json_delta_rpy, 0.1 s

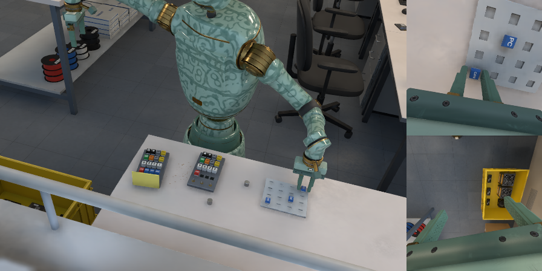R 442 -438 1054, 0 0 -100, 76 65 0, 110. L 196 597 768, 6 7 -100, 46 -89 -3, 27. Base. Camera 1208 927 1817, -59 -49 -65, -68 73 7

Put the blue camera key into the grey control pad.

{}
